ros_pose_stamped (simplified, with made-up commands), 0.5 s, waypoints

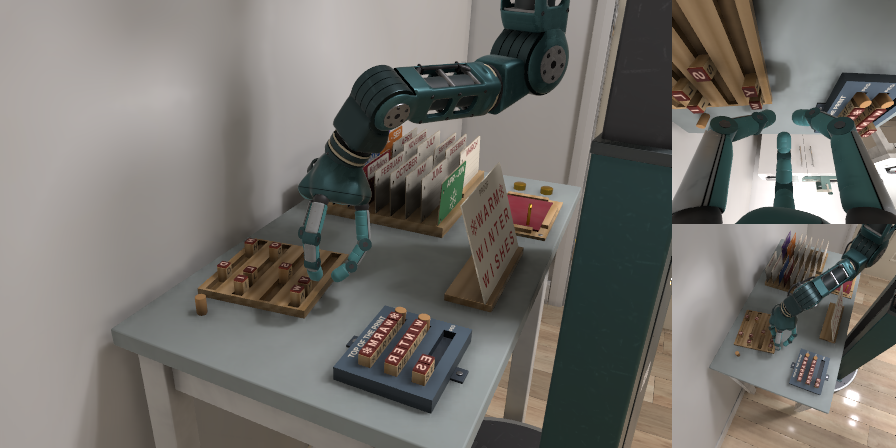R 207 303 72, -10 41 -91, -94 26 23, 24, tips 0 -20 152, 17 10 153, -18 10 152. Base. Camera -238 854 472, 55 -72 -43, -80 -60 -1
pose: {position: {x: 0.2069, y: 0.3029, z: 0.0716}, orientation: {x: -0.573, y: 0.790, z: 0.201, w: 0.080}}
gripper: {position: 0.0238}
thumb: {thumb_x: 0.0000, thumb_y: -0.0203, thumb_z: 0.1523}
index: {index_x: 0.0174, index_y: 0.0100, index_z: 0.1525}
middle: {middle_x: -0.0176, middle_y: 0.0101, middle_z: 0.1522}
base: {forward: 0.0000, left: 0.0000, turn_left: 0.000}

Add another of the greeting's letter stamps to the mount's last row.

pose: {position: {x: 0.4035, y: 0.2495, z: 0.0594}, orientation: {x: -0.599, y: 0.774, z: 0.191, w: 0.078}}
gripper: {position: 0.0240}
thumb: {thumb_x: 0.0000, thumb_y: -0.0209, thumb_z: 0.1521}
index: {index_x: 0.0177, index_y: 0.0100, index_z: 0.1525}
middle: {middle_x: -0.0179, middle_y: 0.0102, middle_z: 0.1523}
base: {forward: 0.0001, left: 0.0000, turn_left: 0.000}
